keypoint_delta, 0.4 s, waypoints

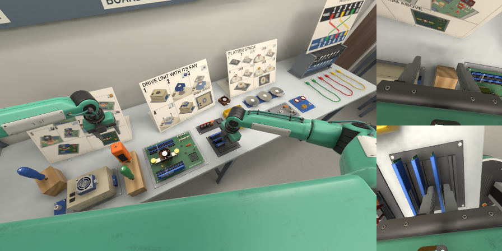R 205 694 397, -1 100 0, 43 0 -90, 18. L -371 583 368, -1 100 0, 90 1 43, 70. Base. Camera 1581, 0 81 59, 100 0 0

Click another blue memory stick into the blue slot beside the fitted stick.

R500500500506499488495499512 L500500499500500502500500502 B501500500
